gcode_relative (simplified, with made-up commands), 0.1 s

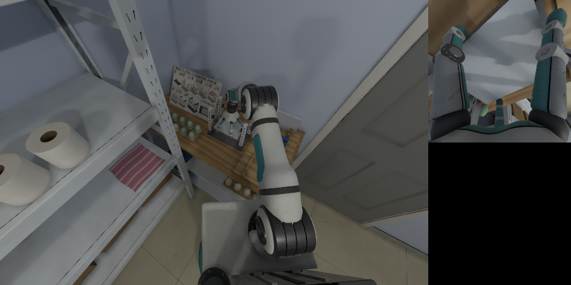R 721 36 106, -1 0 -100, -81 58 1, 158, tips 0 -90 146, 104 -34 137, 53 72 147, -53 72 147, -107 -35 134. Base. Camera 16 183 952, 57 -4 -82, -6 -100 0

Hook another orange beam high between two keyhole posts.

G91 G1 X0.1 Y0.0 Z10.9
